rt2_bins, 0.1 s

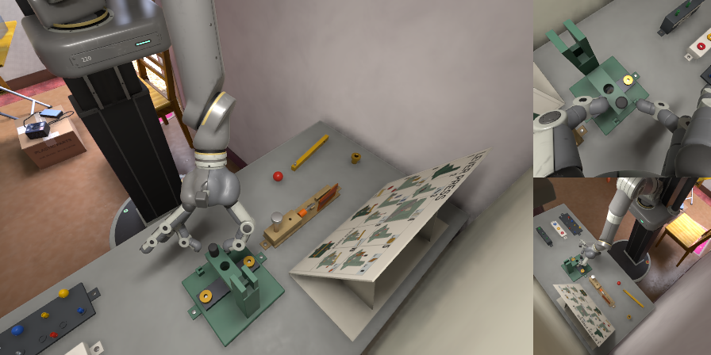R 584 -10 127, 45 -38 -81, -64 -76 0, 43, tips 0 -33 159, 30 125 157, 0 33 164, -30 116 164. Camera 860 -82 667, -51 39 -76, 61 79 0

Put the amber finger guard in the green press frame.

0 125 140 132 126 127 134 115 128 121 131 128 128 128 128 132 128 128 128 128
